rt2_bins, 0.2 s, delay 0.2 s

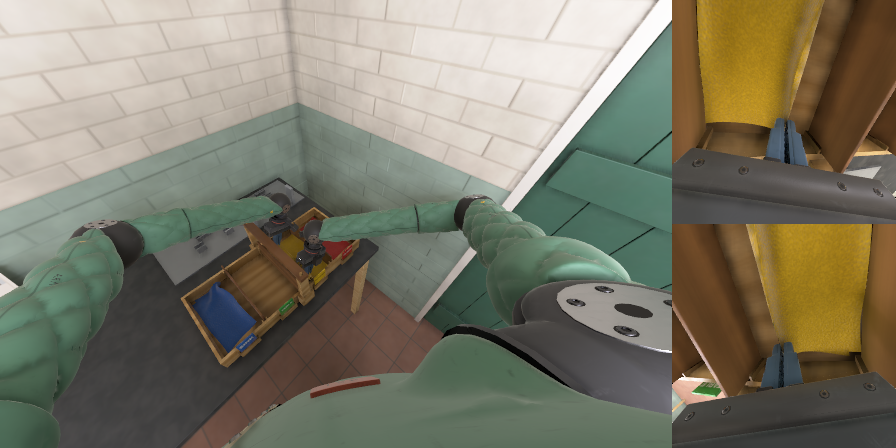R 611 -82 52, -13 26 -96, 42 -86 -29, 3. L 800 11 51, -13 26 -96, -43 86 29, 3. Base. Head -20 48. Camera 142 -30 863, 62 -23 -75, -34 -94 0

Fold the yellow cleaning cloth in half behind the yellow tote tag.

0 126 133 124 128 128 128 245 125 133 124 128 128 128 243 128 128 128 128 128
